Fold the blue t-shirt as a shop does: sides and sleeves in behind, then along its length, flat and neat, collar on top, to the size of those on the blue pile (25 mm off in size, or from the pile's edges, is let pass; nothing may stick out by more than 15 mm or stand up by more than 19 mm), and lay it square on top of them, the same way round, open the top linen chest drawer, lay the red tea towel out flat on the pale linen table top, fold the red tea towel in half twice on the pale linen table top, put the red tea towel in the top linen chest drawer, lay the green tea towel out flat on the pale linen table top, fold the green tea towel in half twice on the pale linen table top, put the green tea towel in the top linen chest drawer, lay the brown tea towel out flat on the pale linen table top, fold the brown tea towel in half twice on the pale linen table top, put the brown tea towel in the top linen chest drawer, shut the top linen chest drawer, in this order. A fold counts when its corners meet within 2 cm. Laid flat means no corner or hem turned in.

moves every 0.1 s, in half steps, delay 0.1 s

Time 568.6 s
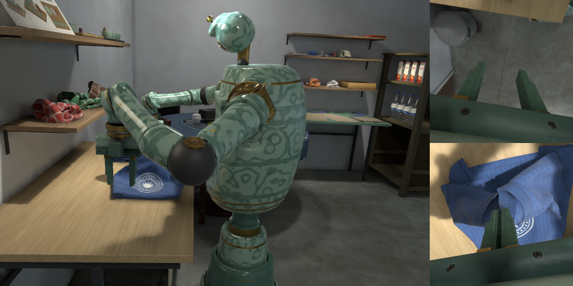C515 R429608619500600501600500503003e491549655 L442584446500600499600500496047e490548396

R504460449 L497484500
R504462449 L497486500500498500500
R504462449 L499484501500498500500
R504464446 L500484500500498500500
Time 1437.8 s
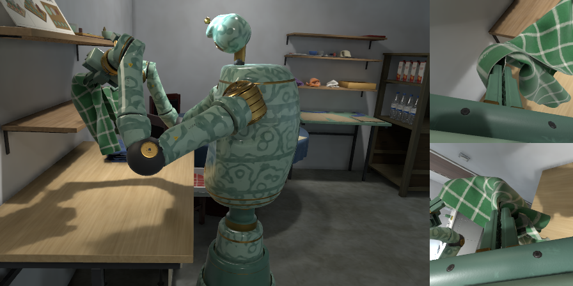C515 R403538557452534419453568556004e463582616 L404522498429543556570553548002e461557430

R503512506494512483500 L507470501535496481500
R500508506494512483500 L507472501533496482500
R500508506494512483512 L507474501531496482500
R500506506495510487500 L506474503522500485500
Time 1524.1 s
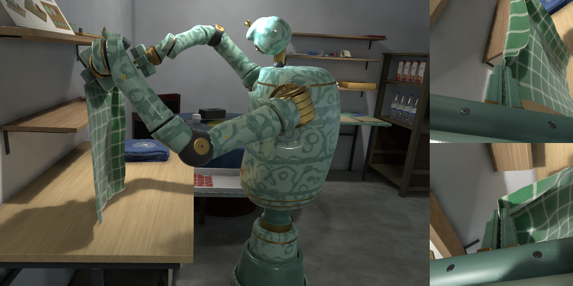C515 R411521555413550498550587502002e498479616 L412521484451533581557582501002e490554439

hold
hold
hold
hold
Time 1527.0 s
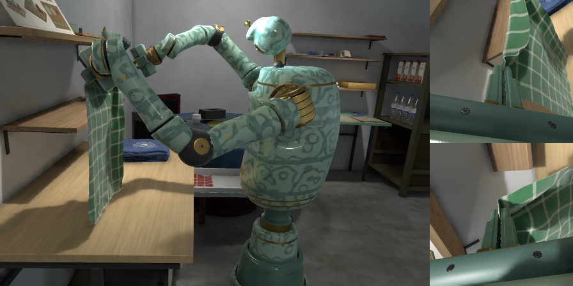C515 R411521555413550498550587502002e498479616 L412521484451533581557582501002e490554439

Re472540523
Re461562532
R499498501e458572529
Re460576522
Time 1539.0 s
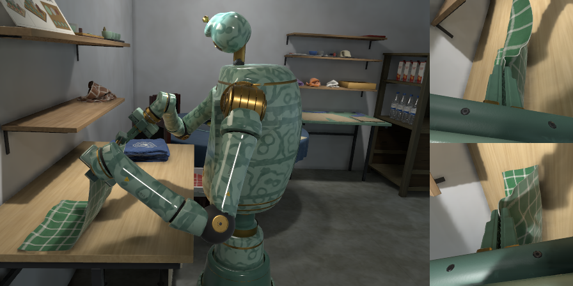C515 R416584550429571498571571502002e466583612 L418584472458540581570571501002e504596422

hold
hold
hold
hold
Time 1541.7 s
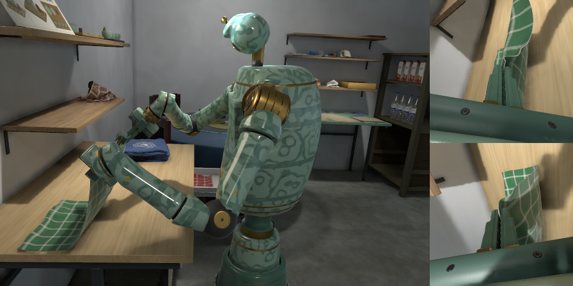C515 R416584551430571498571570502002e479577611 L418584472458540581570571501002e506593425

R469498504 L468500505 B483502499
R468498505 L468500505 B483502500
R469498506 L469498506 B483503500
R468498505 L468498505 B483503500
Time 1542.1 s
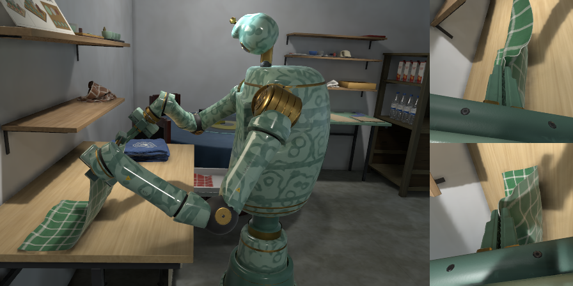C515 R416584551430571498571570502002e485575610 L418584472458540581570571501002e506591427

R468498502 L468498502 B483503500
R469498504 L469498504 B483502500
R470498505 L470498505 B484502500
R472498506 L472498506 B484502500
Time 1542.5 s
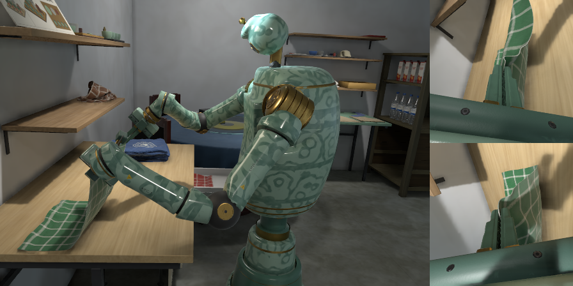C515 R416584551430571499571570502002e490573608 L418584472458540581570571501002e508588428

R473498505 L472500504 B485503500
R473498505 L475500503 B486503500
R475498503 L475498503e478488518 B487502500
R475500503 L476498505 B487501500
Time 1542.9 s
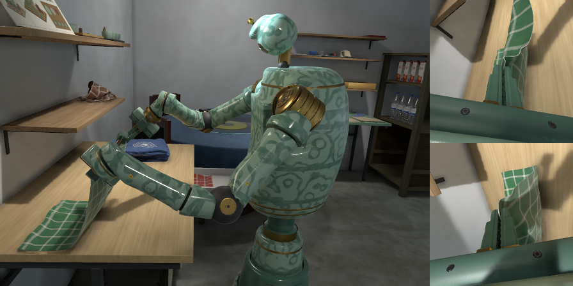C515 R416584551430571499571570502002e494571606 L418584472458540581570571501002e509586430

R479500505 L479498505 B488502500
R483498503 L483500503 B490502500
R484496499 L483498500 B491501500
R484498502 L484500502 B492501500
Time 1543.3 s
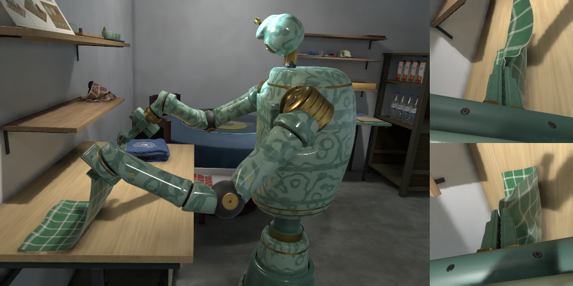C515 R417584551430571498571570502002e498570605 L418584472457540581570571502002e510583432

R487500505 L487498505 B493501500
R492500503 L490498502 B494501500
R493498499 L493500499 B496501500
R494498500 L494500500 B497501500
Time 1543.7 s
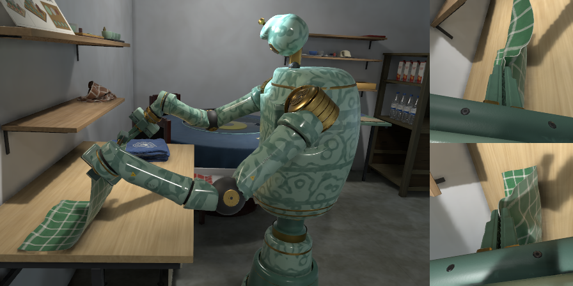C515 R417584551430571498571570501002e499569604 L418584472457540581570571502002e511582432

hold
hold
hold
hold
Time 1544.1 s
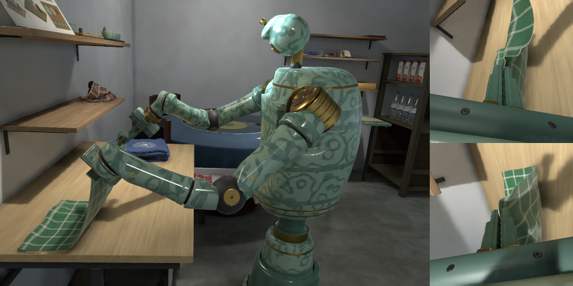C515 R417584551430571498571570501002e500569603 L418584472457540581570571502002e511582432

hold
hold
hold
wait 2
R517514500 L517514500
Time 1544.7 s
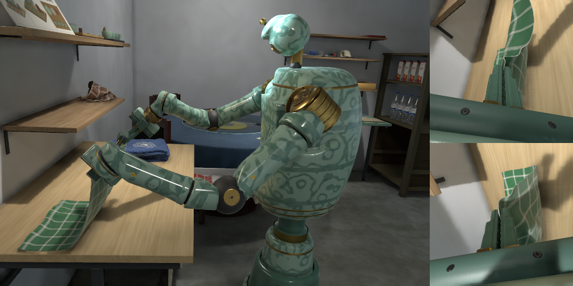C515 R417584551430571498571570501002e500569603 L418584472457540581570571502002e511582432

R533532501500500497500 L533530501500500497500
R540540502 L541540500
R538538500 L540538502500500497500
R538540500500500497500 L538540500500500497500
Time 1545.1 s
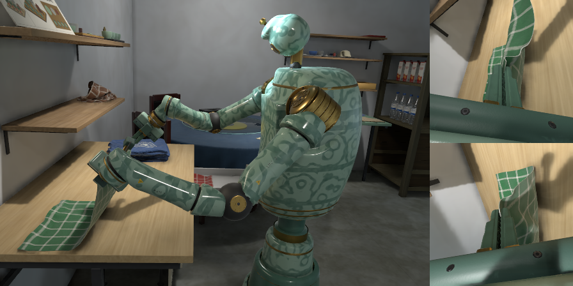C515 R423590551430572498572570502002e504574606 L425591472458541581571570502002e518588431

R538538500 L540540499500500497500
R538538500500500497500 L540540499
R538538500 L538538500500502497500
R538538500500500497500 L538538500501502496500
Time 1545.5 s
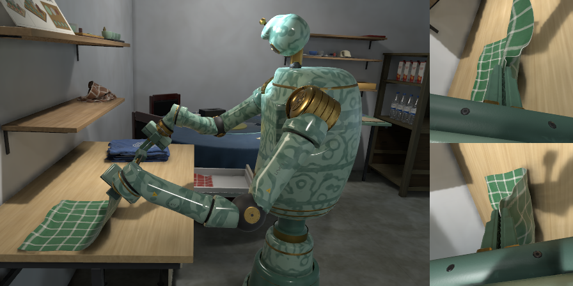C515 R431599551431573498573569501002e509579609 L433599472458542581572569502002e526594430

R538538500 L540538502
R540538502500500497500 L540538502500500497500
R540540502501500496500 L540538502500500497500
R540540502500500494500 L538538500500500494500
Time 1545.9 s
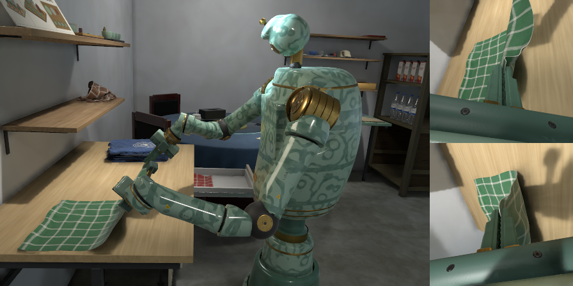C515 R439607551433574498574567501002e515583612 L441607473459542581574567502002e535598430

R538538500501500493500 L538538500501500493500e534516505
R538538500501500493500 L540538499500500492500e534516505
R538538500500500492500 L540538502500500492500
R540538502500500492500 L540538502500500492500
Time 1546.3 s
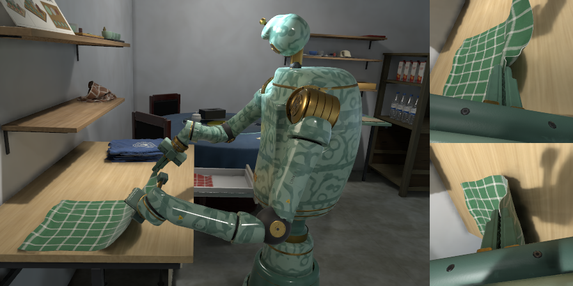C515 R447616551436577499577564502002e519586613 L449616473461544581577564502002e543601431

R540538502500500492500 L540538502500500492500
R541538500500500492500 L541538500500502492500
R540536499500500492500 L540536499501502493500
R538536500501500493500 L538536500501500493500
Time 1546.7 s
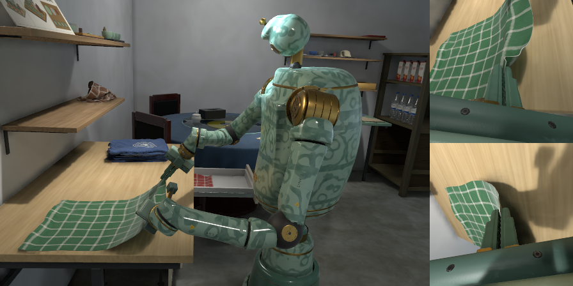C515 R456624551441581498581559502002e524588615 L458624473464546581581559502002e550603430

R540538502501500493500 L538538500500500492500
R540538502500500492500 L540538502500500492500
R535534500500500492500 L538534500500500492500
R524522501 L524522501
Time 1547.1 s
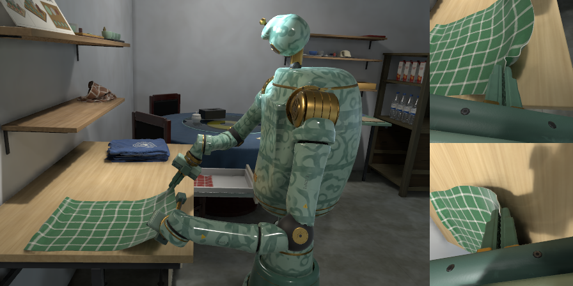C515 R464632552446584499584554502002e529590616 L466632473467548581584554502002e557604430

hold
R501500499
hold
hold
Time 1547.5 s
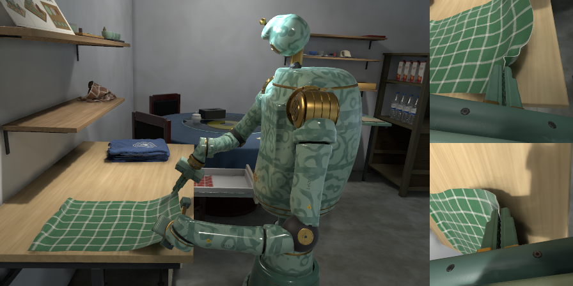C515 R466634552447585499585553502002e529591616 L468634473468549581585553502002e557604430

hold
R513510501500500494500 L511510500501500496500
R521522501500500492500 L523520499500500492500
R527526501501500490500 L527524501498500490500
R524522501500500492500 L524520501500500492500e514502505
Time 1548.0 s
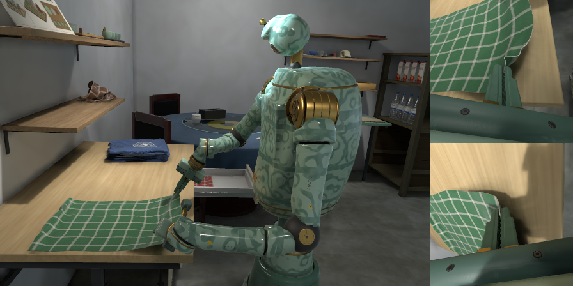C515 R469637552450587499587550502002e531591616 L471636473469550581587550502002e560605430

R524522501500500492500 L524520501501500490500
R521520501501500490500 L521518501501500490500
R518518501501500490500 L518516501498500490500
R517514500501500490500 L517516500498500490500
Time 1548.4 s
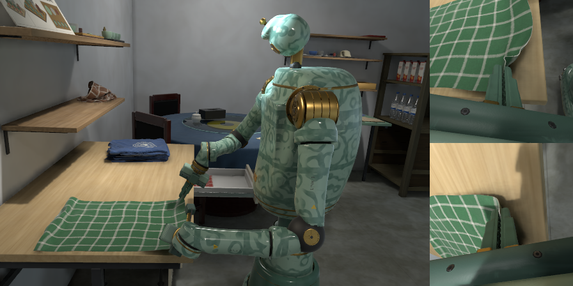C515 R473641552456590499590544502002e532592616 L475641473473551581590544502002e562605430

R517514500500500489500 L517514500501500490500
R514512500498500490500 L516512501501502490500
R513512501500500492500 L513510501501502490500
R511510503500500492500 L511508500500500492500
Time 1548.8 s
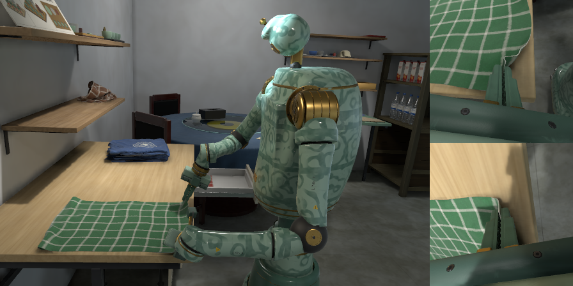C515 R477644552463593499593537502002e532592616 L479643474477553581593537502002e562604429

R508506500500500494500 L507506498
L503502500500500497500
hold
hold
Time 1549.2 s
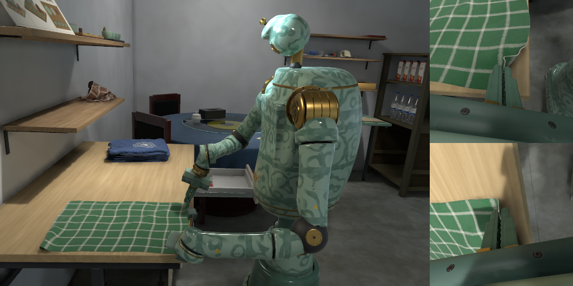C515 R478645552466594499594534502002e532593616 L480645474479554582594534502002e562604429

hold
hold
R503496500500500500510 L503496500500500500510
R506494500500500500521 L506494500500500500521
R510494501500500497500 L510494501500500497500
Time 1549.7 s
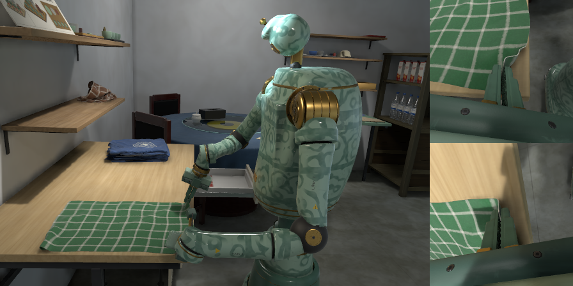C515 R478645552466594499594534502016e533593616 L480644474479554582594534502023e563604429

R511498500500500494510 L511498500500500494510
R511500500501500493500 L513498501500500494500
R511498500501500493511 L513498501500500494511
R513498501500500494500 L514498500500500494500
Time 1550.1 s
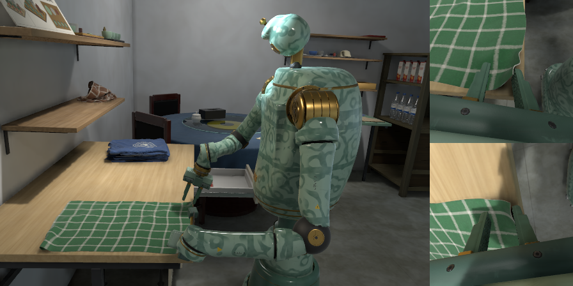C515 R480645552469595499595531502044e532593616 L482644474480555581595531502044e564604427

R513498501500500494503 L513498498500500494503
R510498501500500494500 L508498500500500494500
R506496500500500494503 L506498500500500494503
R503496500500500494500 L504496501501500496500
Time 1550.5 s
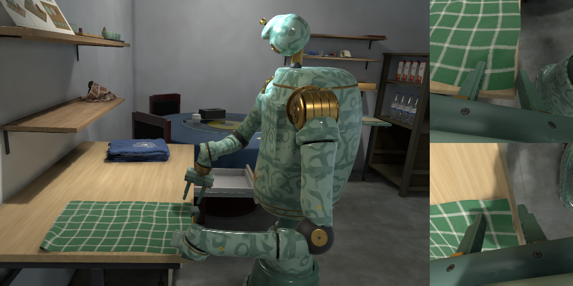C515 R483644552473596499596527502050e532592616 L484643474483556581596527502050e565603426

R504494498501500496500 L504494501501500496500
R504484501 L504484496497500497500
R503472500500500500503 L503472491496500499503
R501464501500500500500 L503466489494498500500e504492484
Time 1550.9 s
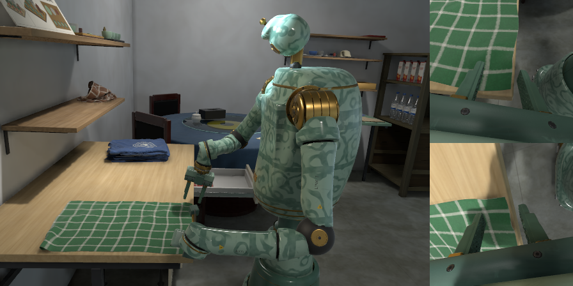C515 R483642552475597500597525502053e531592616 L485641473484557581597524502053e565602423

R503464500 L501466490494498500500e505492486
R503466500 L503466489494500500500e504492482
R501466501500500500503 L504466490494500500503
R501464501 L503466489496498499500
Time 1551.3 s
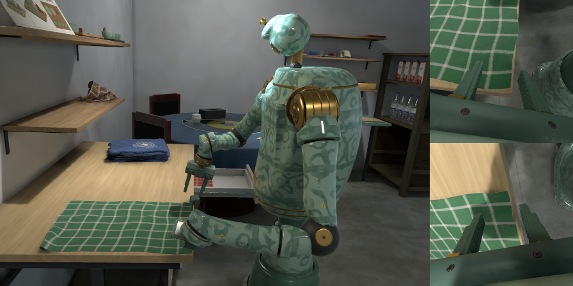C515 R484634552475597499597525502056e529590617 L486634471483560578597524502056e566600420

R500464500 L500466492494498500500
R491468497 L489468497487496502500
R480470495 L478472506479494502500
R472472495 L471472511475494501500
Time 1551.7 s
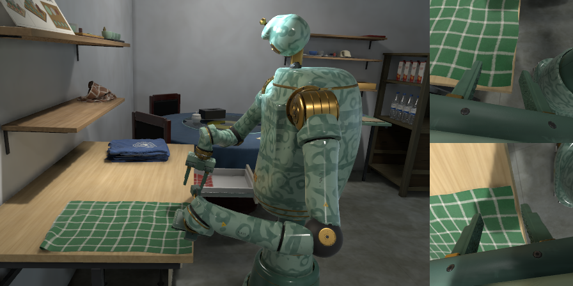C515 R483627552475597499597525502056e525588616 L484627470481566573597525503056e564598416

R470470494500500503500 L471470511475494501500
R472470492 L472472509476492502500
R473470494 L472472509476492502503e451494503
R472470495500500503500 L472472509475494501500e445492506
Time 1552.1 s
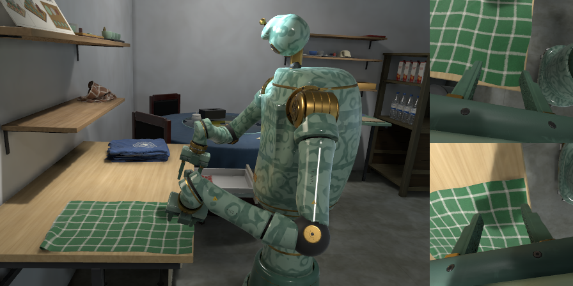C515 R476621550474597499597526502056e519586614 L478621472477578558596526503056e554596415

R472470495 L471470511475494501500
R470470494 L470470508475494501500
R473472494500500503503 L470470508476492502500
R473470494 L472470509476492502500
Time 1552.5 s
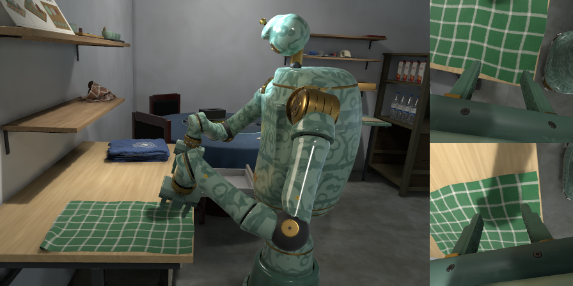C515 R470614549473596499596527502056e514582611 L471615473474587541596527503059e541593416

R473470494 L473468511475494501500
R472470492499500501500 L472468509473494502500
R470470494500500503500 L470468508475492503500
R473470494 L473468508476492502500
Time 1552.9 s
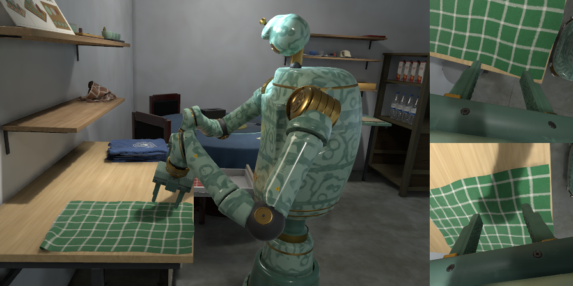C515 R464608548471596499596529502059e509579609 L465609475471593523596529503059e527588419

R473470494500500503500 L473468508475494501500e437470529
R473470494 L472468509475494501500
R474472495500500503500 L475470509477494501500
R484482496 L485478505484496502500
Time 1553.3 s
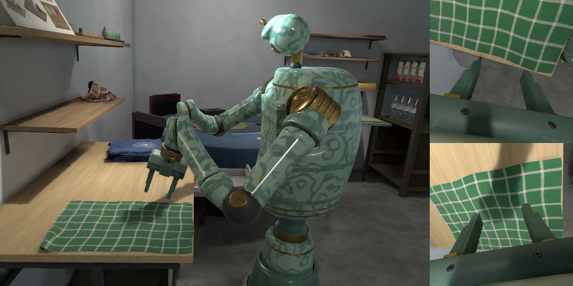C515 R458602546470595499595530502059e505575607 L459602477469595504595530502059e514580424

hold
hold
hold
hold
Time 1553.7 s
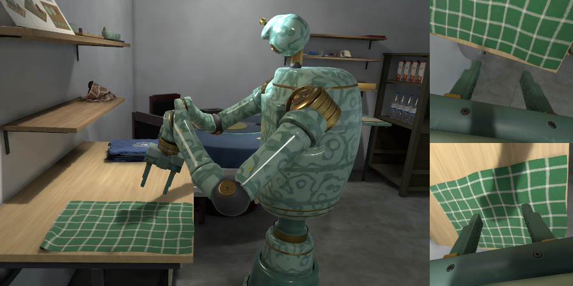C515 R456601546469595500595531502059e504574606 L458601477469595499595531502059e512579425

B502500500
B505500500
B509500500
B513500500
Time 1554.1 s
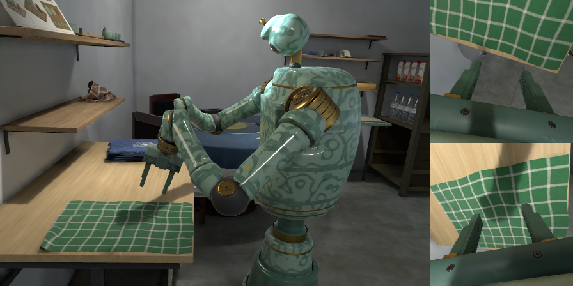C515 R454601546469595500595531502059e502574606 L456601477469595499595531502059e510579425

B516501501
B519501501
B522501500
B524500500
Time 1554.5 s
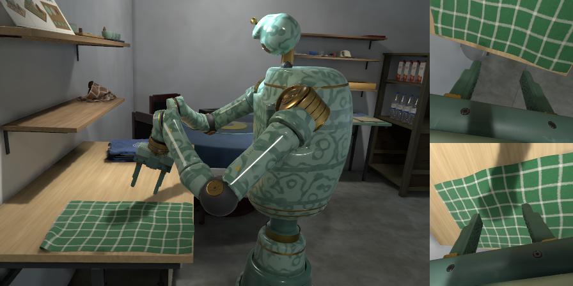C515 R446601545469595500595531502059e494574606 L448601476469595499595531502059e503579424

B525500501
B526501501
B528501500
B528501500
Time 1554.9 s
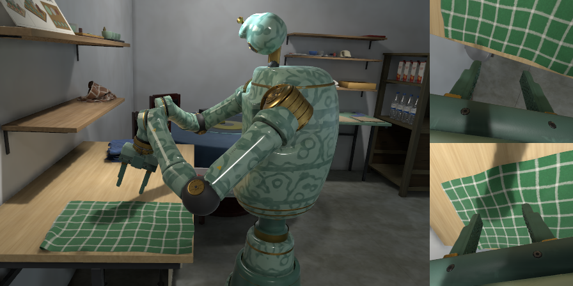C515 R435601545469595499595531502059e483574605 L437601476469595499595531502059e492579423

B527501501
B526501501
B525500501
B523500500
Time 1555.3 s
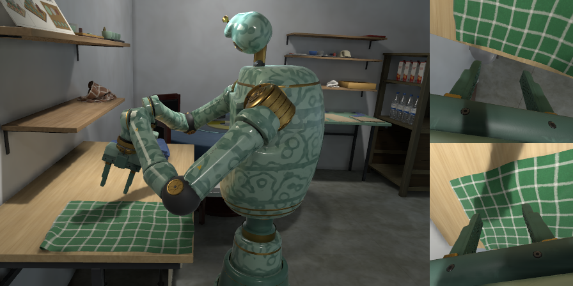C515 R424601544469595499595531503059e472574604 L426601475469595499595531502059e481579423

B520501500
B517501501
B514500501
B511500500
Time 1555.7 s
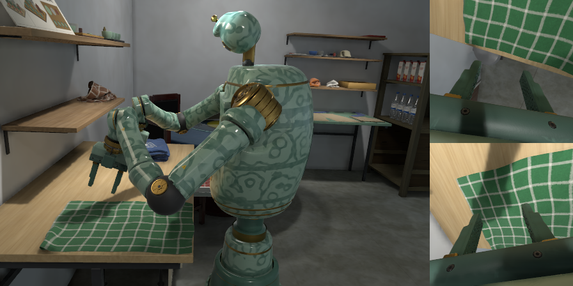C515 R416601543469595499595531503059e464574604 L418601474469595499595531503059e473579422

B507500500
hold
hold
hold
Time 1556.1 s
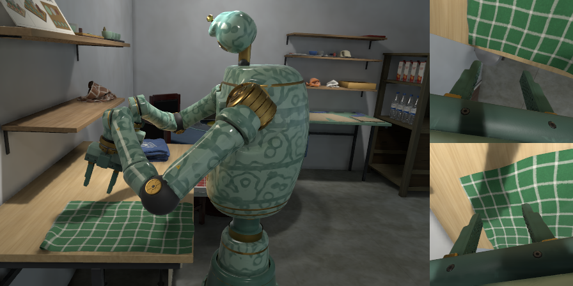C515 R414601543469595499595531503059e462574604 L417601474469595499595531502059e472579422

hold
hold
L483508503506488503500
L468516505511476505500
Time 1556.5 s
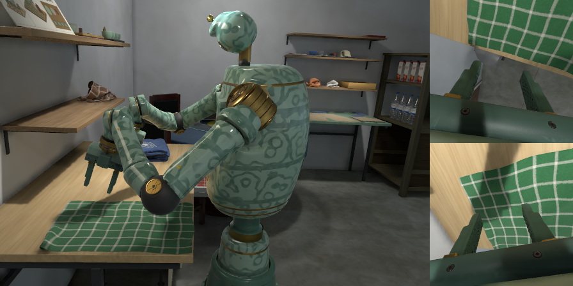C515 R415601543469595499595531503059e462574604 L415601475468595499595532506059e472580423

L461520507513470507500
L458518507513470507500
L461520507513470507500
L461520507513470507500
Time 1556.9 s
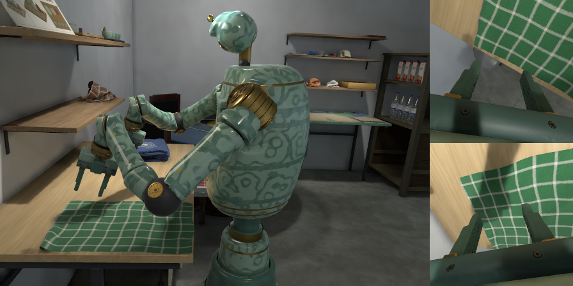C515 R415601543469595499595531503059e462574604 L407606476465593501589534529059e472583428

L462520505513470507500
L462520505513470507500
L463522504514470508500
L465522505514470508500
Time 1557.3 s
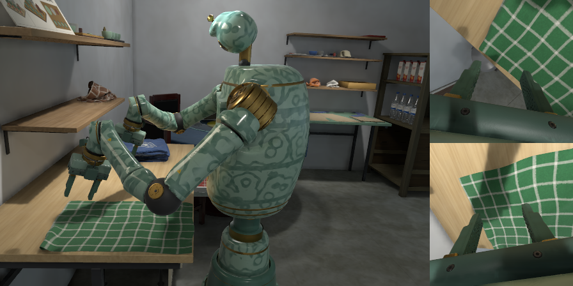C515 R415601543469595499595531503059e462574604 L398611477460592502579533551059e472585433

L466522504513470507500
L468520502513470507497
L468520502514470508497
L468522502514470508500
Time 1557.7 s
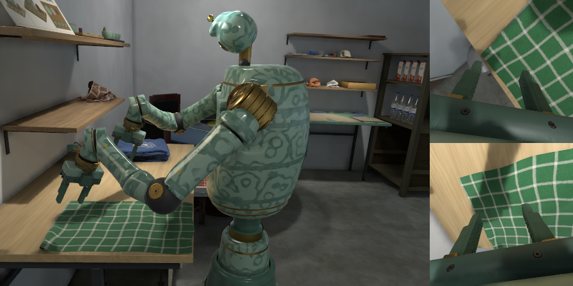C515 R415601543469595499595531503059e462574604 L391615478456590501564531570056e471586436

L470524502513470507500
L472524501513470507500
L472522501514470508500
L473522499513470507500
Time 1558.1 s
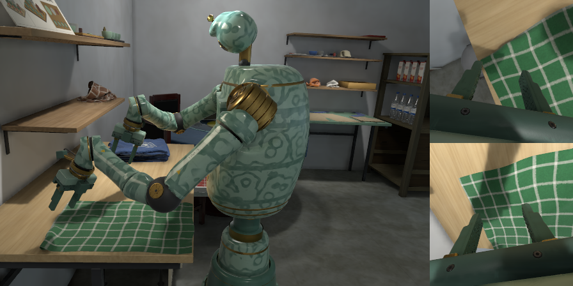C515 R415601543469595499595531503059e462574604 L385621478452588500546526585056e471587440

L473524499514472505500
L472524501514476505497
L470526499514478505500
L473526499513478504500
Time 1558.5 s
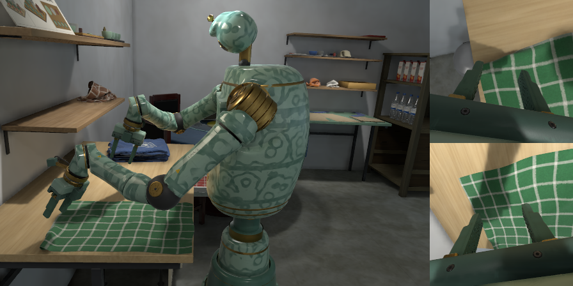C515 R415601543469595499595531503059e462574604 L379626478449586499529518594053e470586444

L473528499513476504500
L475528501513476504500
L479526499516478504500
L482524499516478504497
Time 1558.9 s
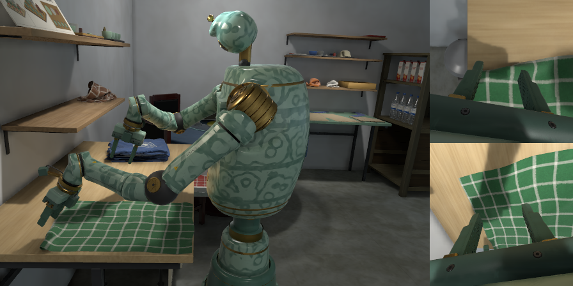C515 R414601543469595499595531503059e462574604 L373633478448585499512509599053e468585449

L487526499513476504500
L492524500513478504500
L496524502
L499524499
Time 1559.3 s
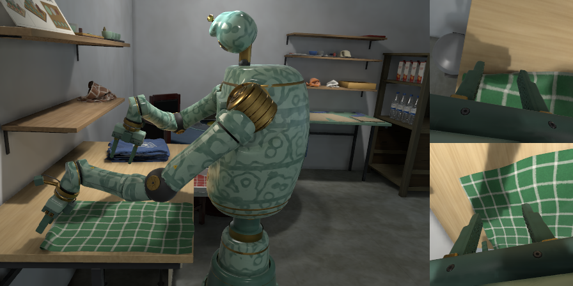C515 R415601543469595499595531503059e462574604 L371638478446584499498500600050e467585452

L501522499
L503522500
L503520500500498500500
L500516500
